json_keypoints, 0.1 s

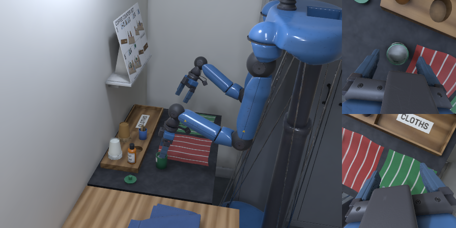R 515 -210 182, 35 33 -88, 69 -73 0, 94. L 471 220 99, 24 8 -97, 31 -95 0, 88. Base. Camera 7 1572 1101, 27 -83 -49, -94 -33 4
{"right": {"points": [473.2, -249.2, 287.4, 476.0, -168.3, 182.1, 554.2, -251.2, 182.2]}, "left": {"points": [442.7, 210.4, 215.5, 488.1, 168.2, 99.3, 454.5, 271.0, 99.2]}, "base": [0.0, 0.0, 0.000]}

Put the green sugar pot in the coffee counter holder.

{"right": {"points": [473.2, -249.2, 287.4, 476.0, -168.3, 182.1, 554.2, -251.3, 182.2]}, "left": {"points": [442.6, 210.8, 212.5, 488.1, 168.6, 96.4, 454.4, 271.4, 96.3]}, "base": [0.0, 0.1, 0.000]}
